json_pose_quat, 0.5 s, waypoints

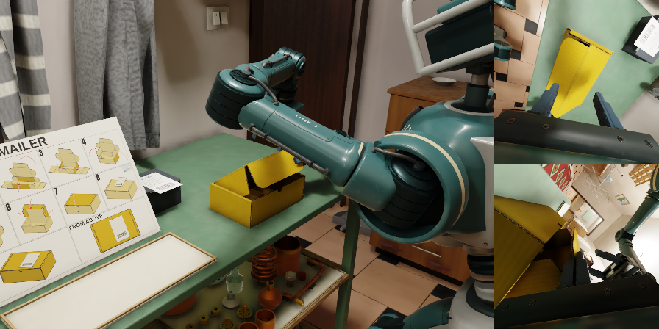R 460 -68 890, 1 100 0, -82 0 57, 2. L 477 33 971, 29 -7 -96, 94 19 27, 63. Base. Camera -204 896 1359, 61 -70 -38, -75 -66 2
{"right": {"position": [0.460, -0.068, 0.890], "rotation": [0.330, -0.325, 0.627, 0.626], "gripper": 0.002}, "left": {"position": [0.477, 0.033, 0.971], "rotation": [0.133, 0.634, 0.759, 0.066], "gripper": 0.063}, "base": [0.000, 0.000, 0.000]}

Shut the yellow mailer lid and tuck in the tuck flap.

{"right": {"position": [0.461, -0.068, 0.889], "rotation": [0.352, -0.344, 0.616, 0.615], "gripper": 0.000}, "left": {"position": [0.478, -0.019, 0.955], "rotation": [0.078, 0.711, 0.695, 0.073], "gripper": 0.066}}
